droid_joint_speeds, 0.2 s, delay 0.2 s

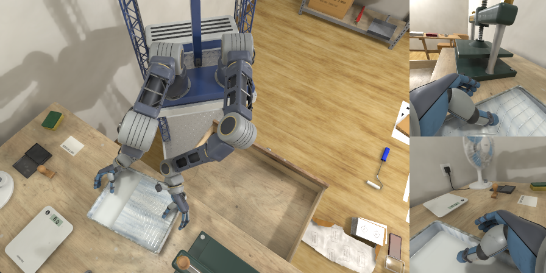R joints 16 75 -22 123 27 -59 102, 536 -490 189, 73 -33 -60, -47 -88 -9, 62, tips 13 0 105, 18 76 107, 2 74 106, -11 77 103. L joints -9 88 47 93 31 -76 22, 726 -217 196, 57 -57 -60, -66 -75 9, 65, tips 14 0 105, 18 -78 106, 3 -78 106, -11 -74 103. Torso joints 748. Camera 952 -121 1240, -48 8 -87, 18 98 -1

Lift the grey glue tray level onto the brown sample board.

[0.09, -0.37, -0.16, 0.36, -0.31, -0.04, 0.03, 0.00, 0.000, 0.000, 0.000, 0.000, 0.000, 0.000, 0.003, -0.003, 0.005, -0.002, 0.011, 0.002, 0.27, -0.28, 0.19, 0.63, 0.07, -0.29, 0.00, 0.00, 0.000, 0.000, 0.000, 0.000, 0.000, 0.000, 0.000, 0.000, 0.000, 0.000, -0.012, -0.001, 0.004]
